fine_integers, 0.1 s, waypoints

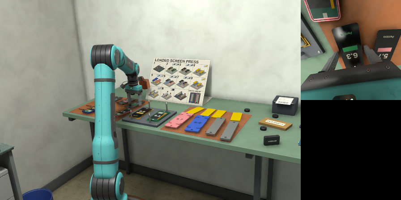R 760 47 20, 0 0 -100, 39 92 0, 78. Base. Camera -1101 -532 683, 92 23 -32, 22 -97 -7
76031,4682,1984,-6298,-30765,-14,7813,0,0,0

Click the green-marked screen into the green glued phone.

76006,4673,2052,-6179,-30757,27,6313,21,-74,0
